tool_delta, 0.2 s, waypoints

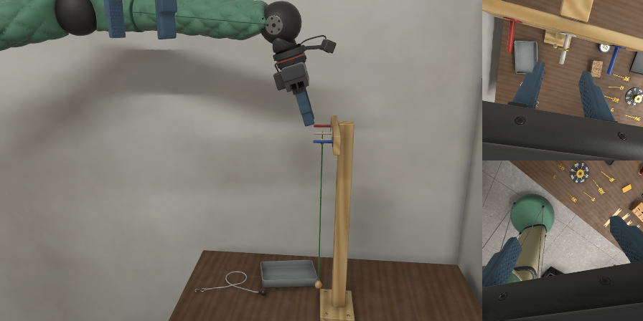R -127 6 575, 0 100 0, 67 0 -74, 110. L 142 207 951, 29 96 -5, -15 -1 -99, 44. Camera 693, -1 30 95, 100 3 0

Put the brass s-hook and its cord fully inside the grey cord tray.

R499499500 L505501504501501501500
